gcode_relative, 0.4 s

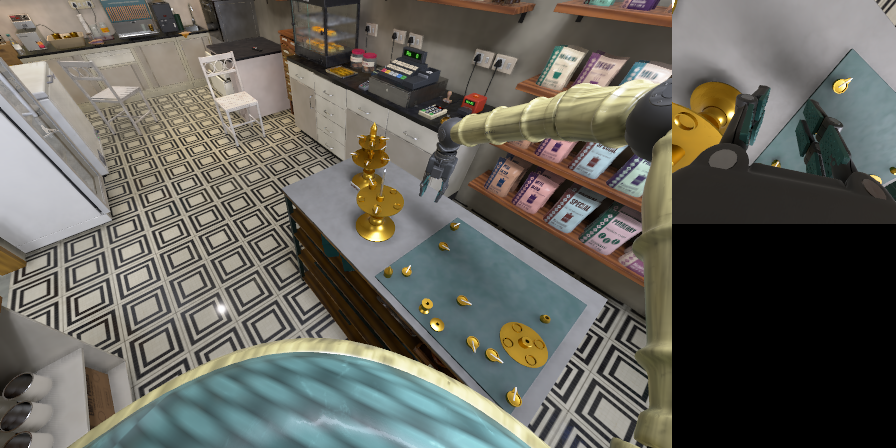R 911 -19 1033, 0 0 -100, -20 -98 0, 46. Base. Camera 123 30 1642, 62 26 -74, 39 -92 0

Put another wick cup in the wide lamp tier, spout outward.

G91 G1 X8.6 Y-81.3 Z-46.2 A0.1 B-0.1 C-20.6 S46.5
